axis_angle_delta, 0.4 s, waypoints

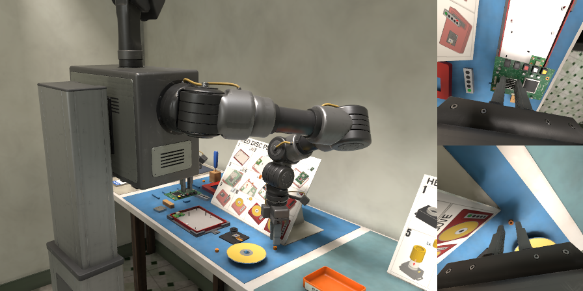R 401 -219 37, 0 0 -100, -57 -82 0, 24. L 383 201 91, 0 0 -100, -100 7 0, 19. Base. Camera -483 -906 622, 66 71 -25, 73 -68 1

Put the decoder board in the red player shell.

right position: 0.0 0.0 0.0
left position: -1.3 -12.5 -1.1; rotation: -0.08 0.24 -0.97 0.5; gripper: 0.0
base: 0.0 0.0 0.0
